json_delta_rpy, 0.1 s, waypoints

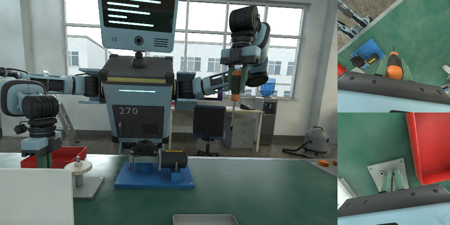R 474 -245 38, 0 0 -100, -100 2 0, 8. L 430 362 329, -1 -1 -100, 72 69 -1, 29. Base. Camera 995 107 318, -99 6 -15, 5 100 4

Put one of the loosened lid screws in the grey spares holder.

{"right": {"position": {"x": 0.0, "y": 0.0, "z": -1.8}, "rotation": {"roll": 0.2, "pitch": -0.1, "yaw": -0.1}, "grip": 0.00}, "left": {"position": {"x": 0.0, "y": -0.4, "z": -0.4}, "rotation": {"roll": 0.4, "pitch": -0.2, "yaw": 0.2}, "grip": 0.00}, "base": {"forward": 0.1, "left": -0.2, "turn_left": 0.0}}
